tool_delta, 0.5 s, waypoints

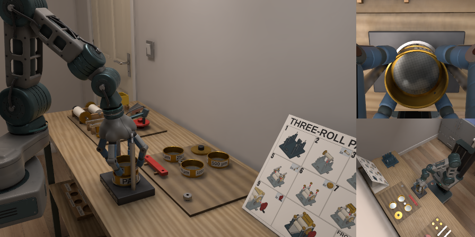R -158 468 939, 15 98 10, -24 13 -96, 75, tips 0 -45 157, 47 0 157, 0 49 157, -47 0 157. Base. Camera 562, 0 33 94, 100 -1 0

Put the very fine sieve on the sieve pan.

R499501511500501500485t500515496i476500494m500475493r524500494 B500500500
